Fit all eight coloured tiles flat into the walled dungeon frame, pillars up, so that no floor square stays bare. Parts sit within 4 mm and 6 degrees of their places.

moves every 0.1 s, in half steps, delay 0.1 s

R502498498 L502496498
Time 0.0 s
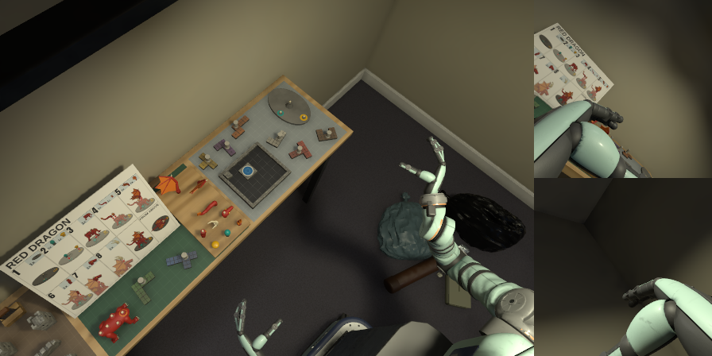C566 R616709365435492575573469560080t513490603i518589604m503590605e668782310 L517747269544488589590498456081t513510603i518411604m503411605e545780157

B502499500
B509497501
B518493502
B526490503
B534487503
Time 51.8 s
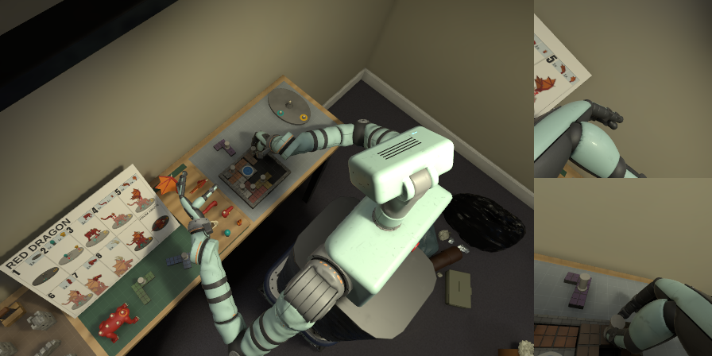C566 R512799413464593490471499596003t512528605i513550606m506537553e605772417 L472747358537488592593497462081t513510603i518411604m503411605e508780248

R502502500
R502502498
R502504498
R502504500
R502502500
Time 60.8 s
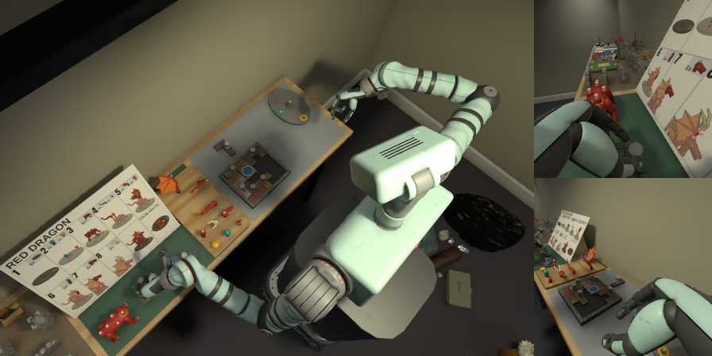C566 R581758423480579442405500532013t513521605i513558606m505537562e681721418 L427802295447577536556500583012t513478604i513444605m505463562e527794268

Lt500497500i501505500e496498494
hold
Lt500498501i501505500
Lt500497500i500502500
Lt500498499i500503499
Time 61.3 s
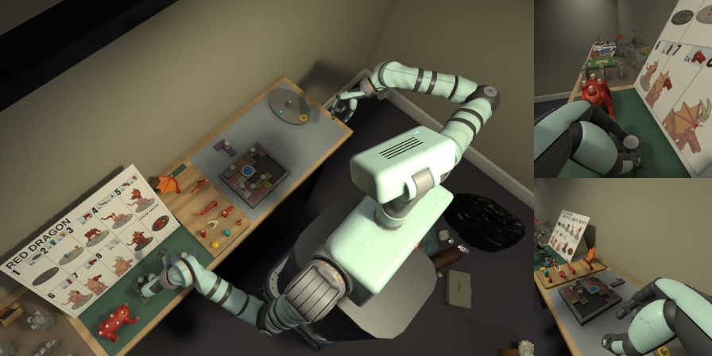C566 R581758423480579442405500532013t513521605i513558606m505537562e681721418 L426806296447577536556500583005t513474604i514449606m505463562e526793267

Lt500494498i500507497m500500498
L502490498t500492497i501509496m500500497
L502474500500502500500i501507498
L513454509500510500500t501493498m500500497
L532434525500526500500e501500486
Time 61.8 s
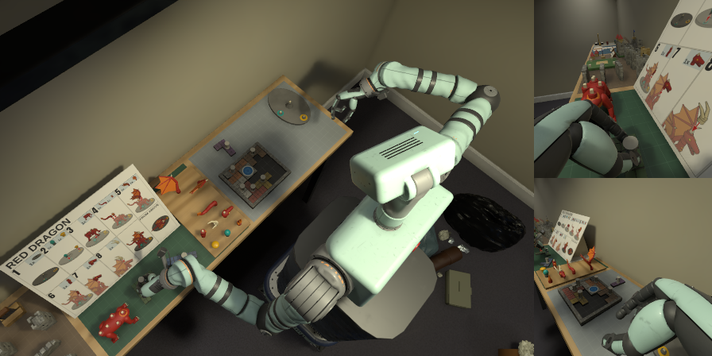C566 R581758423480579442405500532013t513521605i513558606m505537562e681721418 L426803296447577536557500582003t513473604i513451605m505463560e526793268

L549424540500542500500t501494499m500500497e504498474
L560426551500554500500e504496470
L568438559500560500500i501506498m500500497e503494464
L571460564500562500500e503492456
L571480566502564500500t500494498m500500498e502488454
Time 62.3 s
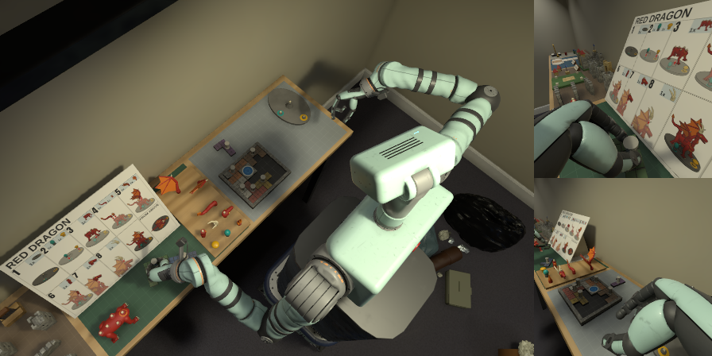C566 R581758423480579441405500532013t513521605i513558606m505537562e681721418 L440786309465577554584500554004t513473604i513451605m505463556e527793262

L571492566502564498500m500499498e498486454
L573496566502564498500
L573498566502564500500
L573498566500566500500
L573498568500566498500
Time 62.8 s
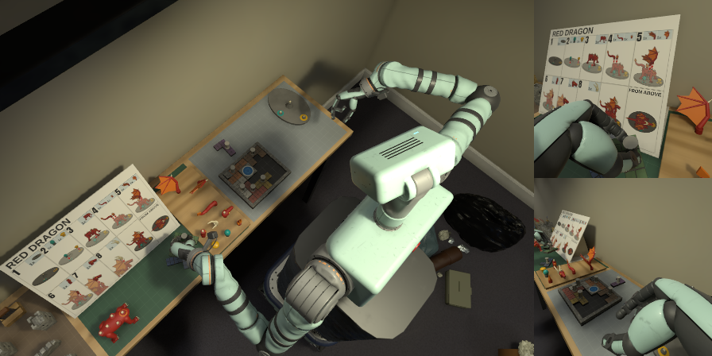C566 R581758423480579442405500532013t513521605i513558606m505537562e681721418 L461783328501577564600501498004t513473604i513451605m505462554e526789251

L571498568502564498500
L571496570502564498500e453486510
L573496570500564498500e448488524
L573496570500564498500e445488536
L573496570502564498500e444488548
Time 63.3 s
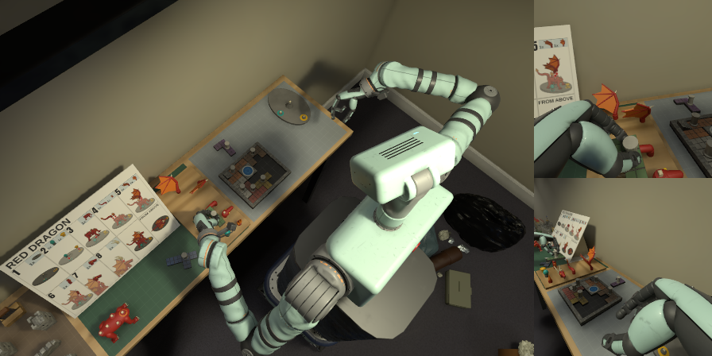C566 R581758423480579442405500532013t513521605i513558606m505537562e681721418 L480783345534577554585500447004t513473604i513451605m505462554e514785252

L573496570502564498500e445488560
L573498572500564498500e448488574
L575498572500564500500e453486587
L577496572502564500500e460486597
L577496572500564498500e470482606
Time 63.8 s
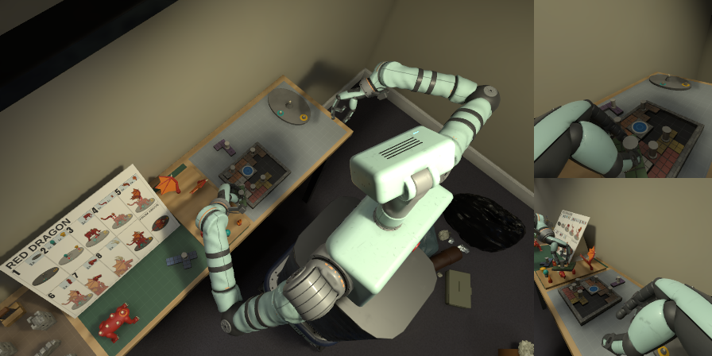C566 R581758423480579442405500532013t513521605i513558606m505537562e681721418 L503783365560577521534500406004t513473604i513451605m505462554e500782269

L577500574500562498500e481478615
L577506574500562500500e495476620
L577516570500562500500
L575526568502558500500
L562534555502548500500
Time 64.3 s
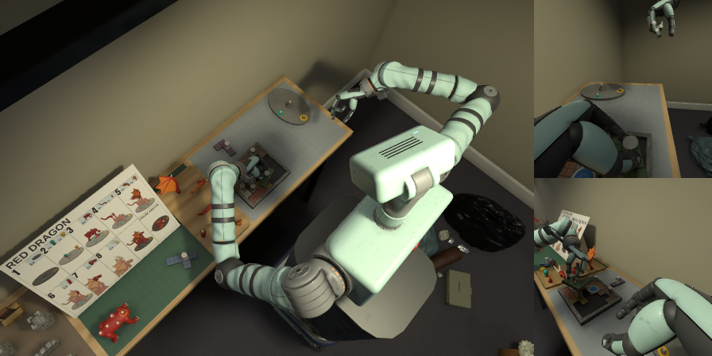C566 R581758423480579442405500532013t513521605i513558606m505537562e681721418 L524786384562576483474499403004t513473604i513451605m505462554e496776301

L540542533502530500500
L517546513502514500500e512494527
L506542500
L498528498
L498512498500498502500
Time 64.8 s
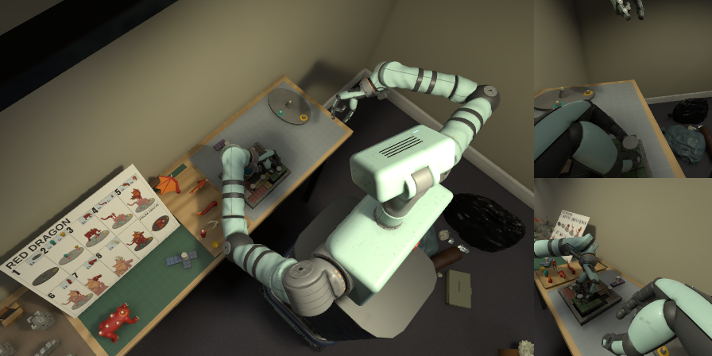C566 R581758423480579442405500532013t513521605i513558606m505537562e681721418 L533798392556576468450500413004t513473604i513451605m505462554e501773315

L500500498
hold
hold
hold
hold
hold
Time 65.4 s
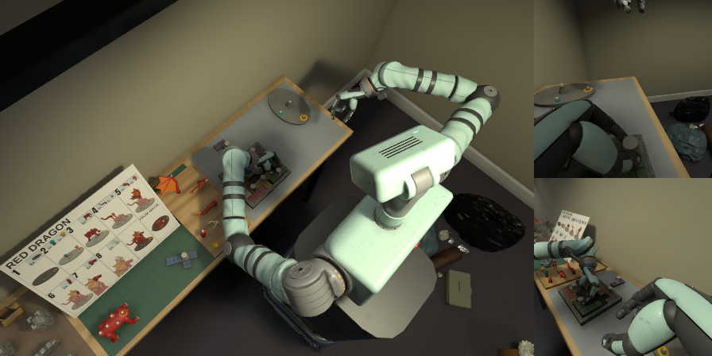C566 R581758423480579441405500532013t513521605i513558606m505537562e681721418 L533799393556577468451500413004t513473604i513451605m505462554e502773315

L500498496504500502500
L500498496508500503500
L498498496508500503500
L498498494506500504500
L500500496
L500502498502500500500
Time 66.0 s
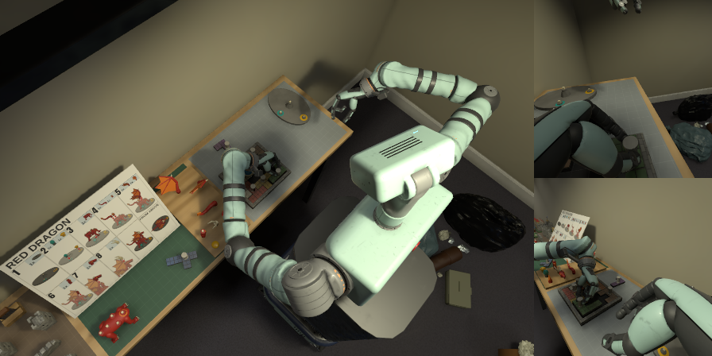C566 R581758423480579441405500532013t513521605i513558606m505537562e681721418 L533800392554580472451503413004t513473604i513451605m505462554e502774313

L500502498
L500502498
R500496496 L500504496
L500504496
hold
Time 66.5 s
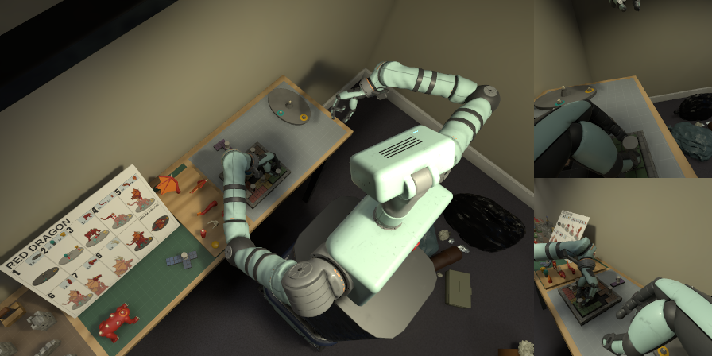C566 R581758423480579441405500532013t513521605i513558606m505537562e681721418 L533801392554580473451503413004t513473604i513451605m505462554e503775313

hold
hold
L502500498502502502500
L504502498502504502500e494492506
L504502498e490488503
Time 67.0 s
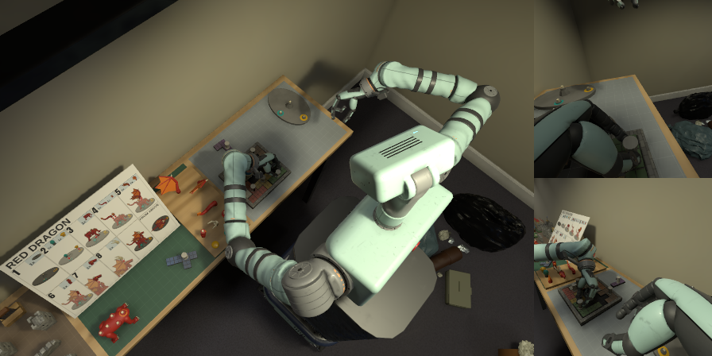C566 R581758423480579441405500532013t513521605i513558606m505537562e681721418 L533802392553580473450504414004t513473604i513451605m505462554e503775313

L500502498t500496499i501504499e492492501
Lt500498500i500501500
L500500498t500501500i500499500
Lt500501500i500499500
Lt500502500i500498500
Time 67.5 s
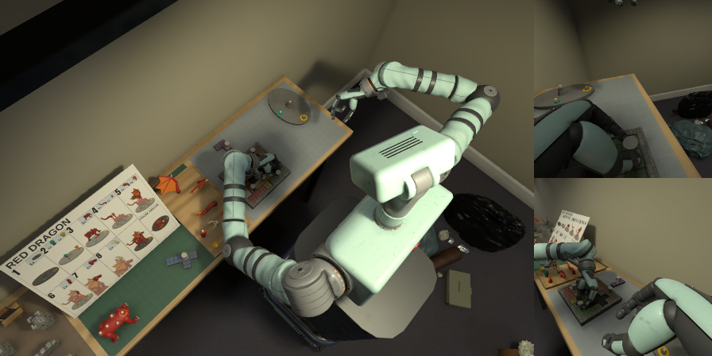C566 R581758423480579442405500532013t513521605i513558606m505537562e681721418 L533803392553580472449504414006t513475604i513450605m505462554e501774313

Lt500502500i499497500
Lt500504500i499496500
L500498496t500503500i499495500m500500501
Lt500501500i500496500m500502503
L498490498m500501503
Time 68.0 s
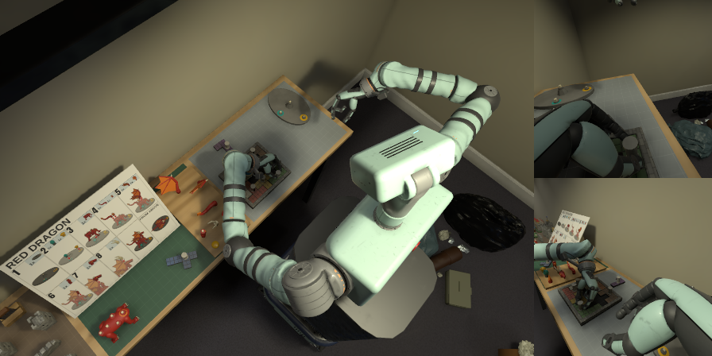C566 R581758423480579441405500532013t513521605i513558606m505537562e681721418 L533804392553580472449504414012t513478604i512445605m505462554e501774313

L494474502m500501505
L488458499m500500504
L479444490500502502500
L466434475502504504500m500499503
L450430452504504506500t500501500m500500502
